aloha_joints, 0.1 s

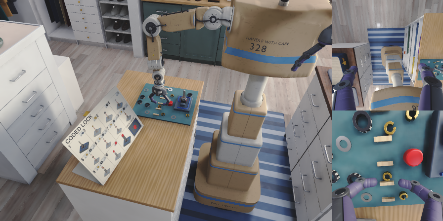R joints 16 84 -97 96 -10 -12 11, 65 -543 36, 0 0 -100, 14 99 0, 40, tips 0 -28 130, 0 28 131. L joints 155 -14 -146 65 -43 85 -97, 396 82 616, 1 0 -100, 0 -100 0, 126, tips 0 75 146, 0 -74 147. Torso joints 737. Base. Camera 1119 -258 1062, -69 -16 -70, -22 98 -1
[2.709, -0.240, -2.547, 1.137, -0.751, 1.478, -1.689, 1.00, 0.000, 0.075, 0.146, 0.000, -0.074, 0.147, 0.278, 1.465, -1.688, 1.672, -0.166, -0.206, 0.190, 0.31, 0.000, -0.028, 0.130, 0.000, 0.028, 0.131, 0.737, 0.000, 0.000, 0.000]

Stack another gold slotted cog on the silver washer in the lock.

[2.708, -0.240, -2.547, 1.136, -0.750, 1.478, -1.688, 1.00, 0.000, 0.075, 0.146, 0.000, -0.074, 0.147, 0.271, 1.423, -1.690, 1.619, -0.158, -0.194, 0.157, 0.24, 0.000, -0.023, 0.130, 0.000, 0.023, 0.131, 0.737, 0.000, 0.000, 0.000]
